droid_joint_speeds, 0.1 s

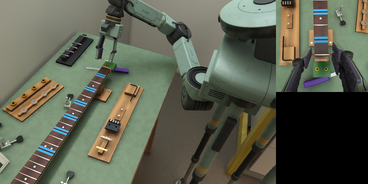R joints 64 97 -56 101 -54 100 -40, 648 -7 1067, -1 47 -88, 100 2 1, 45. Torso joints 608. Base. Camera 235 775 1750, 21 -67 -71, -92 -38 9

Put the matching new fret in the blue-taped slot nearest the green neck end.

[0.00, 0.00, 0.00, 0.00, 0.00, 0.00, 0.00, 0.64, 0.000, 0.000, 0.000, 0.00]
